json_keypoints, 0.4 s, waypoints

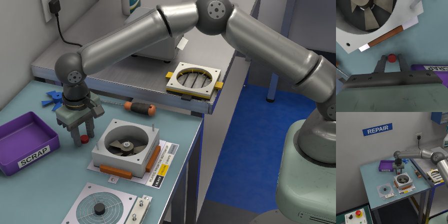R 662 208 813, 0 0 -100, 36 93 0, 35. Base. Camera 191 894 1586, 24 -72 -65, -95 -32 0
{"arm": {"points": [661.8, 208.2, 933.0, 651.7, 182.4, 813.1, 671.5, 233.7, 812.9]}, "base": [0.0, 0.0, 0.000]}

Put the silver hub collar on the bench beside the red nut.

{"arm": {"points": [661.5, 208.4, 961.1, 651.6, 182.6, 841.1, 671.3, 233.9, 841.1]}}
